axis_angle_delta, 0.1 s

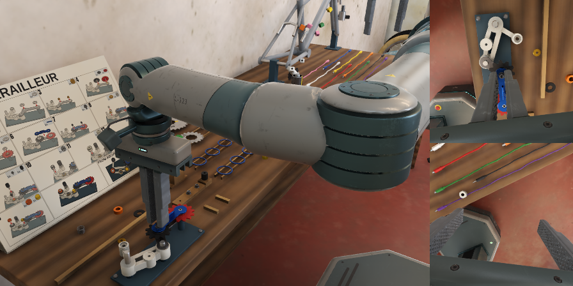R 326 -500 1009, 0 0 -100, -56 -83 0, 128. L 423 635 857, 0 0 -100, 100 7 0, 12. Base. Camera 3 1075 1323, 49 -74 -46, -83 -56 0

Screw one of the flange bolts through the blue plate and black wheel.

right position: 0.0 0.0 0.0
left position: 0.0 0.0 0.0; rotation: 0.00 0.00 1.00 33.5
base: 0.0 0.0 0.0
